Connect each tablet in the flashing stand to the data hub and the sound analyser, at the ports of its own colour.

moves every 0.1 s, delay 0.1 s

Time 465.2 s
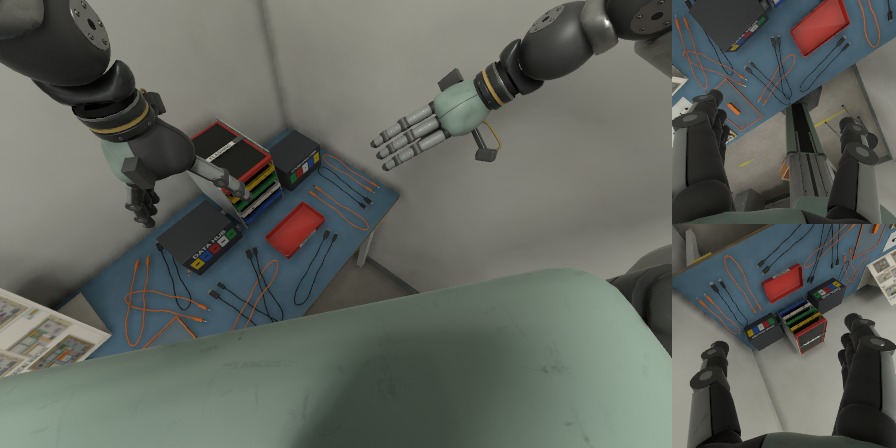C562 R534582341442581508434459437126t500425645i523574647m500574647r477574647e635542294 L445577306499600499598501520126t500576645i523426647m500426647r477426647e387488261

R483497495506490495500e489486518
R486498496506490494500e488484517
R488498496506491494500e489483514
R490498497505492494500e490482512
R493499497505493494500e489482510
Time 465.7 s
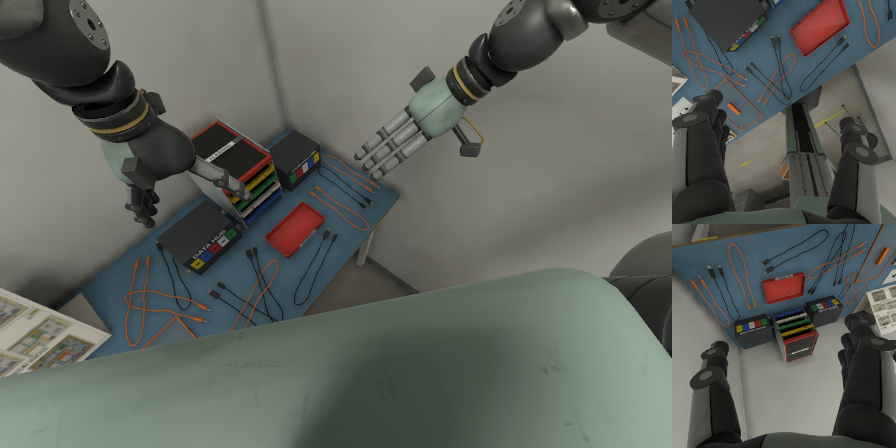C562 R526581340449586507444473422126t500425645i523574647m500574647r477574647e629534303 L445577306499600500598501520126t500576645i523426647m500426647r477426647e387488261

R495499498505493494500e488482509
R497499498505494494500e489483507
R498498499505495494500e491482505
R499498499505496494500
R500498500504496494500e491484504
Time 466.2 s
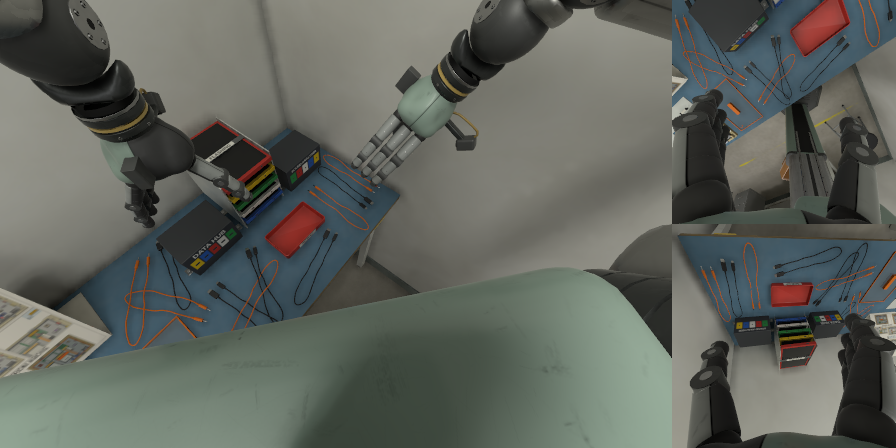C562 R524581340458590510451487414126t500425645i523574647m500574647r477574647e624524306 L445577306499600500598501520126t500576645i523426647m500426647r477426647e387488261

R501499500503496495500
R501498500503497496500e494487501
R501499500503498496500
R502498500503499496500e495489501
R502499499502499497500
